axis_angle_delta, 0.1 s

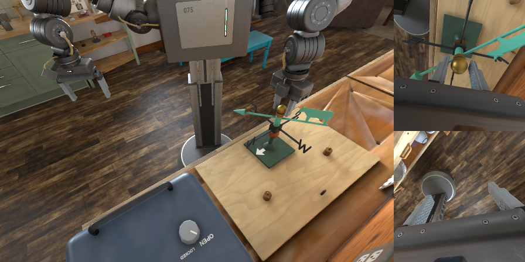R 379 -429 302, 0 0 -100, 0 -100 0, 110. L 460 226 232, 0 0 -100, 88 48 0, 39. Camera 936 -57 679, -67 -2 -74, 5 100 -7

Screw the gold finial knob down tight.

right position: 0.0 0.0 0.0
left position: -0.1 -0.1 0.0; rotation: 0.00 0.00 1.00 30.5
